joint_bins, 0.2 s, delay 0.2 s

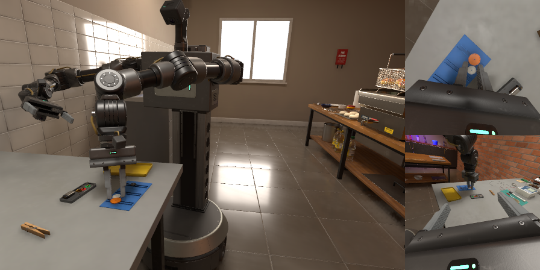R joints 67 68 -78 103 -10 30 -132, 571 -262 166, 38 91 -17, 87 -29 40, 110. L joints 94 -14 -132 31 -67 21 -4, 717 88 16, 25 17 -95, 56 -83 0, 22. Torso joints 635. Camera 1166 453 335, -92 -27 -28, -29 96 2

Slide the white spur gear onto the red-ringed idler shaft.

128 128 128 129 128 128 128 255 136 133 136 142 126 122 125 36 128
